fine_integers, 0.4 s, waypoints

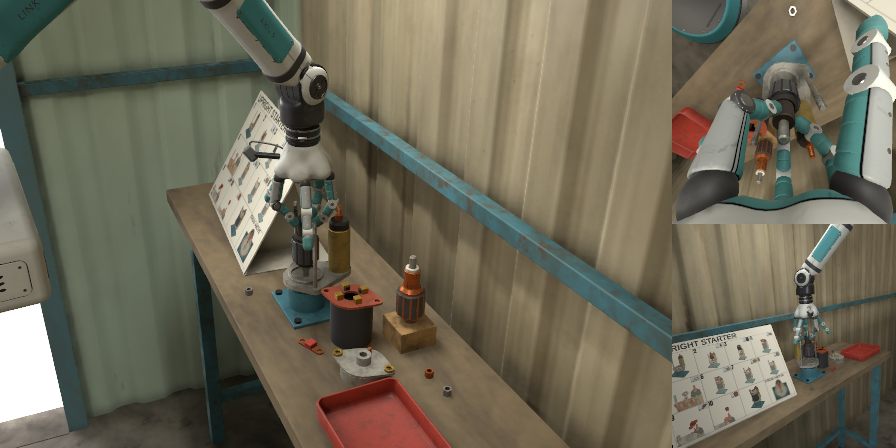R 623 204 188, 0 0 -100, 100 -9 0, 22, tips 0 -18 143, 103 -33 138, 11 15 144, -12 15 145, -103 -33 138. Camera 132 -825 757, 42 78 -45, 88 -47 0
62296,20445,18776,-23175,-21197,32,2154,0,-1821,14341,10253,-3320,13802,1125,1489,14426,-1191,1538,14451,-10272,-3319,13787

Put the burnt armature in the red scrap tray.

62111,19775,28670,-23175,-21200,14,696,0,431,12743,9376,-3030,14269,-253,-277,13098,219,-351,13030,-9383,-3024,14362
